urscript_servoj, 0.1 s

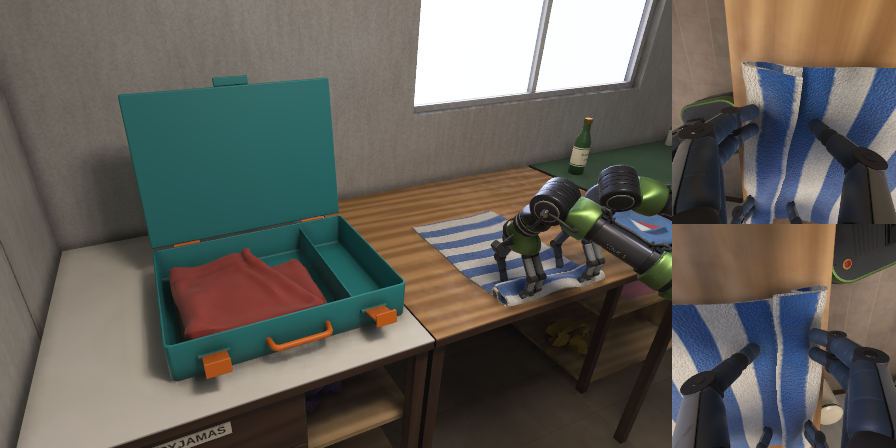R joints -40 33 72 -29 -85 -125, 570 139 22, -8 3 -100, -95 30 9, 53, tips 0 -35 145, 12 35 147, -12 35 146. L joints 10 21 90 16 -80 154, 628 297 22, -8 2 -100, 95 -30 -8, 54, tips 0 36 145, 12 -35 147, -12 -36 147. Torso joints 555. Base. Camera 252 1156 620, 68 -58 -46, -65 -76 -1
servoj([-0.7048, 0.5732, 1.2522, -0.5099, -1.4761, -2.1740]) # right
rq_move(147) # right
set_thumb([0.000, -0.035, 0.145]) # right
set_index([0.012, 0.035, 0.147]) # right
set_middle([-0.012, 0.035, 0.146]) # right
servoj([0.1818, 0.3750, 1.5710, 0.2804, -1.3932, 2.6837]) # left
rq_move(146) # left
set_thumb([0.000, 0.036, 0.145]) # left
set_index([0.012, -0.035, 0.147]) # left
set_middle([-0.012, -0.036, 0.147]) # left
set_torso([0.555])
set_base([0.000, 0.000, 0.0000])

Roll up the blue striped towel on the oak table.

servoj([-0.7055, 0.5759, 1.2445, -0.5185, -1.4711, -2.1728]) # right
rq_move(132) # right
set_thumb([0.000, -0.040, 0.145]) # right
set_index([0.012, 0.038, 0.147]) # right
set_middle([-0.012, 0.038, 0.146]) # right
servoj([0.1815, 0.3782, 1.5639, 0.2796, -1.3917, 2.6832]) # left
rq_move(129) # left
set_thumb([0.000, 0.041, 0.145]) # left
set_index([0.012, -0.039, 0.147]) # left
set_middle([-0.012, -0.039, 0.147]) # left
set_base([0.000, 0.000, 0.0002])
